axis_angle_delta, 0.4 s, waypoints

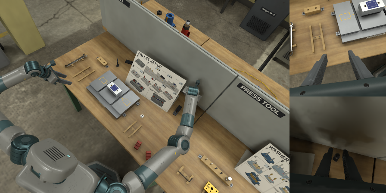R 912 -415 88, 49 -11 -87, -22 -97 0, 28. L 554 414 183, 48 -23 -85, -42 -91 0, 60. Base. Camera 86 -272 1239, 49 13 -86, 42 -90 10

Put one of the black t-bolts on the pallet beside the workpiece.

right position: 0.0 0.0 -1.2; rotation: -0.13 -0.99 0.07 0.1; gripper: 0.0
left position: 0.0 0.0 0.0
